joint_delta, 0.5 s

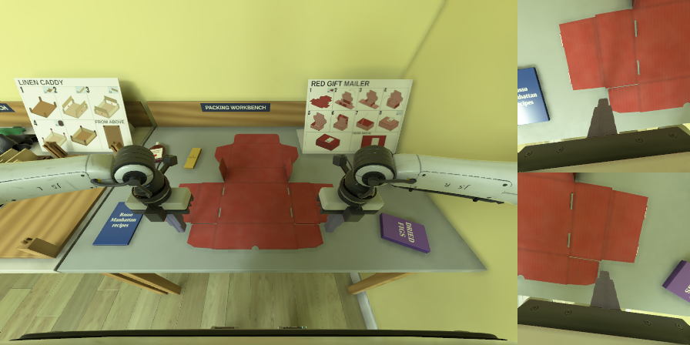R joints 82 54 -98 121 -102 80 -111, 371 -210 41, 0 0 -100, 0 -100 0, 0. L joints 83 57 -99 121 -101 80 -114, 371 230 41, 0 1 -100, 0 -100 -1, 0. Torso joints 361. Base. Head 0 48. Camera 149 0 528, 67 0 -74, 0 -100 0

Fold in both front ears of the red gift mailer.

R466487483483461472505501 L466491486480466466493500 B500500500 E500500
